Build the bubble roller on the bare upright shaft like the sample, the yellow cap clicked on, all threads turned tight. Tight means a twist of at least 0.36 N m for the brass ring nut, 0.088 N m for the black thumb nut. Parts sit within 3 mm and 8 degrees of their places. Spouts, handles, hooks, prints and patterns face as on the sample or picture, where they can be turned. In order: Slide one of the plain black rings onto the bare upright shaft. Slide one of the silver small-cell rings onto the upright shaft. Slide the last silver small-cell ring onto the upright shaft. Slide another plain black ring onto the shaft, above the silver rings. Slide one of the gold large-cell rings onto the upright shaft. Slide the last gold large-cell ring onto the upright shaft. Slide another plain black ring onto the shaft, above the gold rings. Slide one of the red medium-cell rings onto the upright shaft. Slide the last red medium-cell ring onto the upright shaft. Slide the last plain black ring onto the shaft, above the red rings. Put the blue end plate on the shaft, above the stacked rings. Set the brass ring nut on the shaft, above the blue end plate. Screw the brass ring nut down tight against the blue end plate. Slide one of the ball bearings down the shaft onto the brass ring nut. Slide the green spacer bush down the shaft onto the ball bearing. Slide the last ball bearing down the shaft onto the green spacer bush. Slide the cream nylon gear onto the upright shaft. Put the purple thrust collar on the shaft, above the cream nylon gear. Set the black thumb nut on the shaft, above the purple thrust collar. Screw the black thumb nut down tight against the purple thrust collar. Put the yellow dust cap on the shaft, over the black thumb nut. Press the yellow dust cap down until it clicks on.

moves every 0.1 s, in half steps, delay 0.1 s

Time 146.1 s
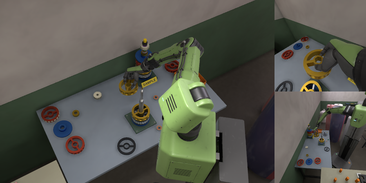C554 R499832505470583453424510564018t516524624i516570625m507545563r489543556e566737480

B500500425
R502498499 B500500424
B500500424
B500500426
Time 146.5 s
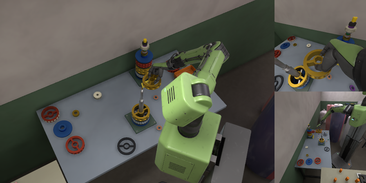C554 R535832513460583460440510580018t516524624i516570625m507545563r489543556e594738474

B500500430
B500500436
B500500443
B500500452
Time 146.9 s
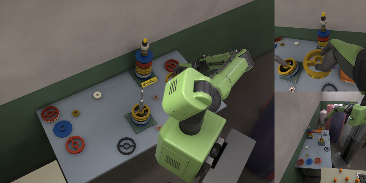C554 R568832513453583470458509590018t516524624i516570625m507545563r489543556e618738462

R496498499 B500500462
B500500474
B500500486
R496496501
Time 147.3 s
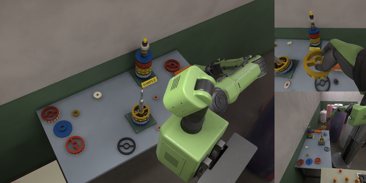C554 R584832511450583475468509594018t516524624i516570625m507545563r489543556e631738454

hold
hold
hold
hold
R472496499500506500500
